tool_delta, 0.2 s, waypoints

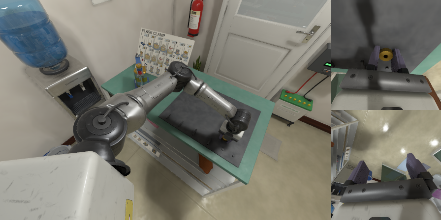R 357 373 -369, 0 100 0, 12 0 -99, 94. L 319 650 311, 0 100 0, 80 0 -60, 31. Base. Head 83 53. Camera 673, 0 80 61, 100 0 0

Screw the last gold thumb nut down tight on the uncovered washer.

R500500500 L500497476500500496469 B500500500 E500500
